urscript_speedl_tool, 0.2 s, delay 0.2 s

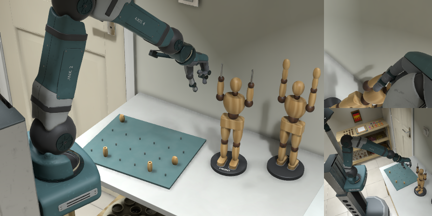R 122 845 1466, 17 99 0, 64 -11 76, 20, tips 15 22 124, 16 71 126, 6 43 72. Camera 1194, 0 54 84, 100 0 0

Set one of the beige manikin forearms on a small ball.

speedl(in_tool([0.093, -0.123, 0.185, 0.08, 0.33, 0.28]), a=5)
rq_move(203)
set_thumb([0.000, 0.000, 0.000])
set_index([0.000, 0.000, 0.000])
set_middle([0.000, 0.000, 0.000])
